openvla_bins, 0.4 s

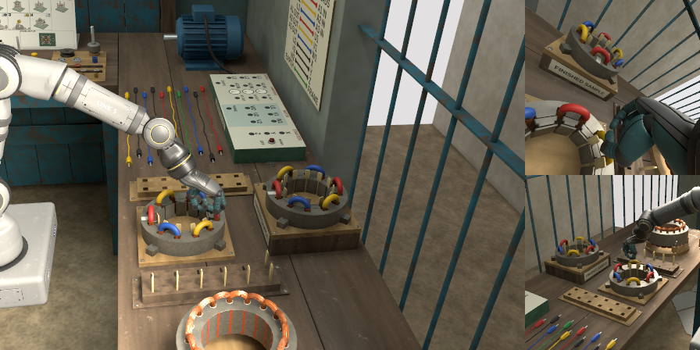R -122 86 1254, -7 84 53, 96 20 -18, 0, tips 15 30 90, 16 49 91, 6 36 59. Base. Camera 1637, 7 -84 -53

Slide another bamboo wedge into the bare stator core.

185 146 96 130 97 109 18 128 128 128 128 128 128 128 128 129 128 128 128
